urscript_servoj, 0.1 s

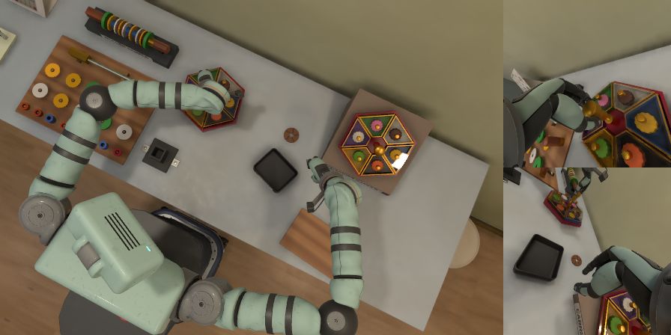R joints 113 96 -103 103 137 -51 -16, 543 -328 152, 0 1 -100, 70 72 0, 10, tips 12 23 104, 13 56 105, 5 36 62. L joints 109 31 -85 72 108 -121 154, 639 71 121, 0 1 -100, -65 -76 0, 25, tips 13 -20 104, 18 -58 105, 4 -56 105. Torso joints 151. Base. Camera 302 -224 1279, 15 5 -99, 46 -89 2
servoj([1.9640, 1.6798, -1.7927, 1.7922, 2.3922, -0.8965, -0.2738]) # right
rq_move(222) # right
set_thumb([0.012, 0.023, 0.104]) # right
set_index([0.013, 0.056, 0.105]) # right
set_middle([0.005, 0.036, 0.062]) # right
servoj([1.9059, 0.5465, -1.4787, 1.2651, 1.8798, -2.1115, 2.6889]) # left
rq_move(177) # left
set_thumb([0.013, -0.020, 0.104]) # left
set_index([0.018, -0.058, 0.105]) # left
set_middle([0.004, -0.056, 0.105]) # left
set_torso([0.151])
set_base([0.000, 0.000, 0.0000])

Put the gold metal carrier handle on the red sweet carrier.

rq_move(221) # right
set_thumb([0.013, 0.023, 0.104]) # right
servoj([1.9008, 0.5471, -1.4819, 1.2737, 1.8746, -2.1074, 2.6947]) # left
rq_move(224) # left
set_thumb([0.014, -0.036, 0.100]) # left
set_index([0.018, -0.048, 0.102]) # left
set_middle([0.004, -0.051, 0.103]) # left
set_base([0.000, 0.000, 0.0002])
